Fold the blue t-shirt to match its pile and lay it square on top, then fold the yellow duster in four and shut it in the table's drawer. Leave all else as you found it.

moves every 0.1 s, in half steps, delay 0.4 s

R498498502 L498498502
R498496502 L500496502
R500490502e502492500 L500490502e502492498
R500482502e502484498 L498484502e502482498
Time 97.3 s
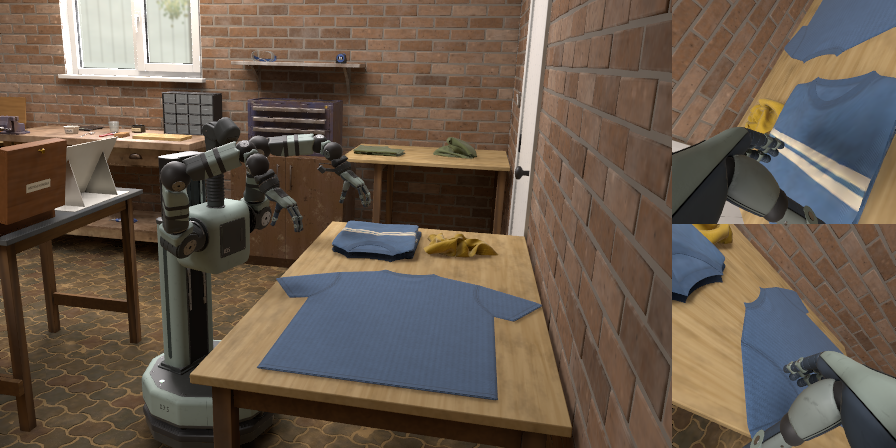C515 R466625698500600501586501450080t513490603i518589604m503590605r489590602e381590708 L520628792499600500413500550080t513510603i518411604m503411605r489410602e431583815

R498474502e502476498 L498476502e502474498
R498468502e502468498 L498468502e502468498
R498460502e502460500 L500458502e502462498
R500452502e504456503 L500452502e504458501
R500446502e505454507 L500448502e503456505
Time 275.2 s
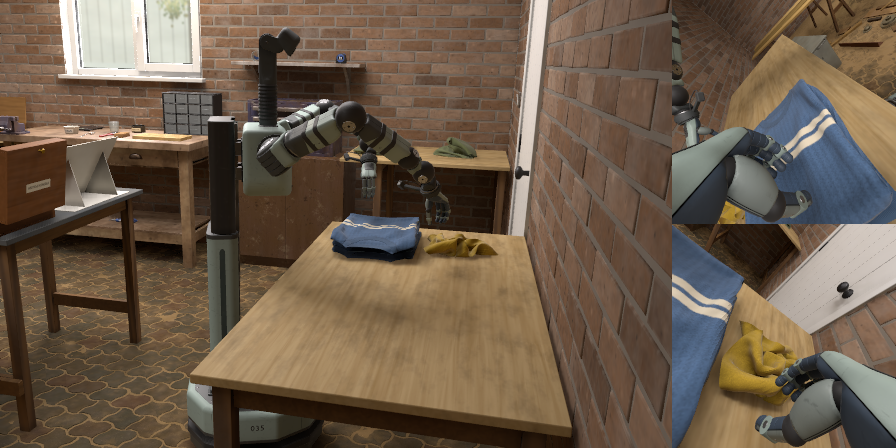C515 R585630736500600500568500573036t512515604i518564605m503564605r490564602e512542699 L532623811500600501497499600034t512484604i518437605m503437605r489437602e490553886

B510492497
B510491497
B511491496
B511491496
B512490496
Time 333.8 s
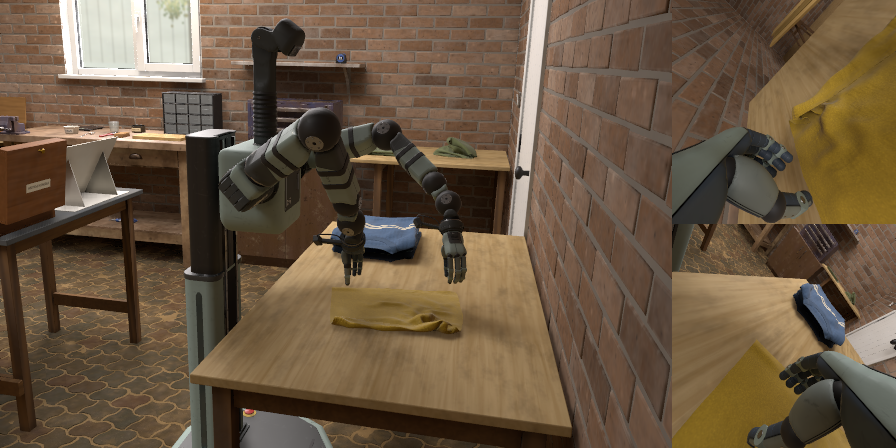C515 R513642636500600499515501599058t513504605i517575605m503575606r490575602e494538573 L579640633500600498492502600035t513484604i518437605m503436605r490435602e539555706

R484520542502496500500t500504500i500495500m500495500r500495500 L509522538498506500500t500502500i500499500
R483520537502496500500t500504500i500495500m500496500 L507526536500506500500t500501500i500499500
R481520533500496498500t500504500i500495500m500496500r500496500 L505526529500506500500i500499500m500501500r500501500
R482522529t500504500 L505526527500506500500
R483518525500498500500t500504500i500497500m500497500r500497500 L503522525i500501500m500501500
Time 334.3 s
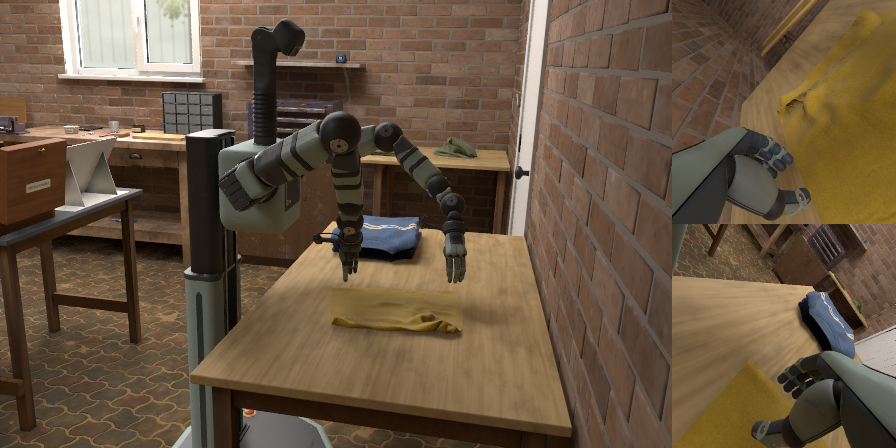C515 R511646651500600499509501600045t513510605i517569605m504567606r490568602e504541586 L582644645500600497501503600030t512481604i518439605m503437606r490437602e541558712

R486516522t500504499i500497499m500498499 L502518521500502500500
R489510514500498500500t501512498i500492499m500495499 L501512515500502500500
R493504505t500501500i500499500m500499500
Rt500505499i500497500m500499500
Rt499496501i501504501m500502501
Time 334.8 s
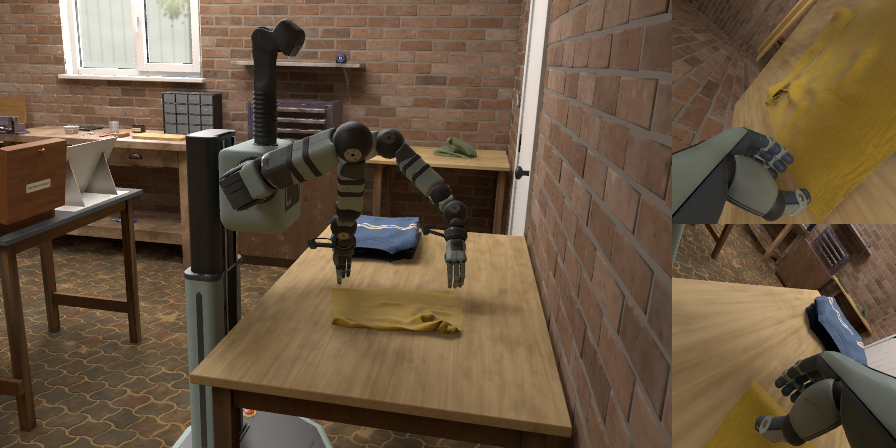C515 R507651660500600500506500600033t513516605i517562605m504562606r490562602e511547594 L584651653500600497506503600031t512482604i518439605m503439605r490439602e542563716

Rm500502500
Ri500503500
Rt500498500
R498500498 L499498496
hold
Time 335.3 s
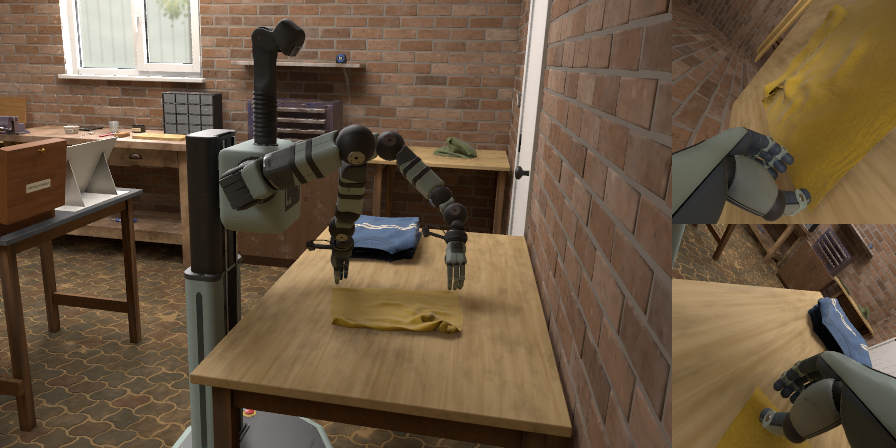C515 R505653662500600500505500600024t513522604i517558605m504559605r490561602e512548596 L585653655500600497507503600030t512482604i518440605m503439605r490439602e543564717

L496500497
hold
hold
R498504498 L498502500
R497508495 L496506497
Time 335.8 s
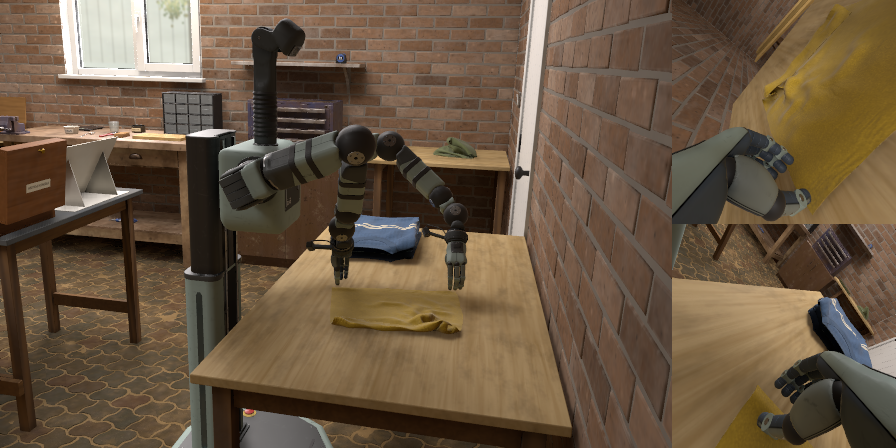C515 R506653661500600500505500600030t512518604i517561605m504561605r490561602e512548596 L585653654500600497507503600030t512482604i518440605m503439605r490439602e543565716

R498510491 L497510495
R498512491 L497510495500500498500
R500512492 L497510495
R500512492 L495512495
R498512491 L496510497
R497508493 L496508497
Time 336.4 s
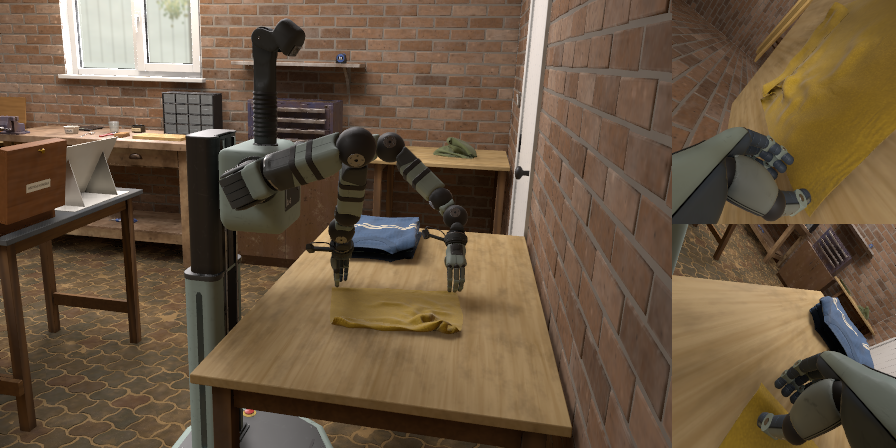C515 R505655660500600499505501600030t512518604i517561605m504561605r490561602e513550595 L585655654499600497507503600030t512482604i518440605m503439605r490439602e543566716

R498504498
hold
hold
hold
R498500500 L498500502
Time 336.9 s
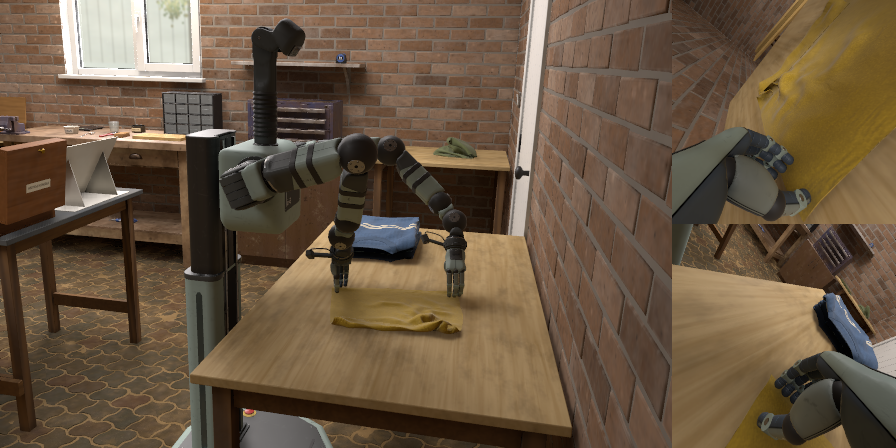C515 R505658658500600500505500600030t512518604i517561605m504561605r490561602e513553593 L584658653500600497507503600030t512482604i518440605m503439605r490439602e543568714

R498502500 L498502502
R498504500 L498504500
R498506500 L498504500
R498506500 L498504500
L498506500
Lt500499500
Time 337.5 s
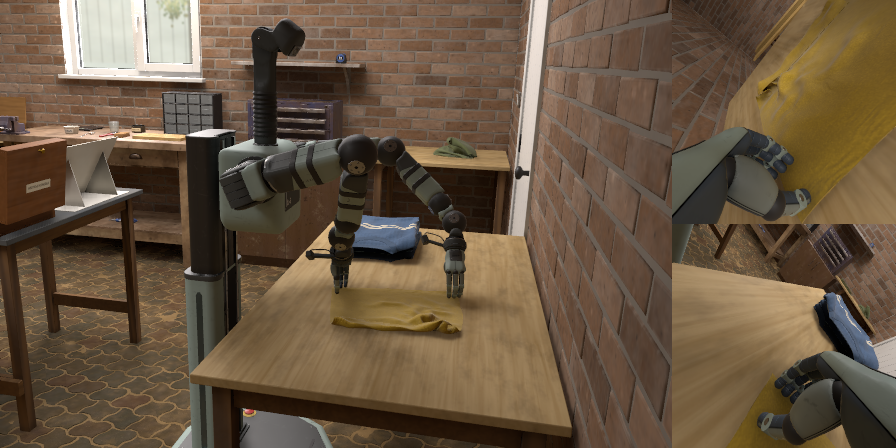C515 R505659658500600500505500600030t512518604i517561605m504561605r490561602e514553593 L584658653500600497507503600030t512482604i518440605m503439605r490439602e543568714

hold
Rr500498500 Lt500499500r500502500
R499504496t501509499i500496500m500498500r500495500 L496506499t500491498i500504499m500502499r500506500
R499504494t502520495i500490498m500495499 L496506497t501481495i500510497m500506498
R497504493t503530489i500483495m500491497r500496500 L497506495t503471490i499516496m500509498
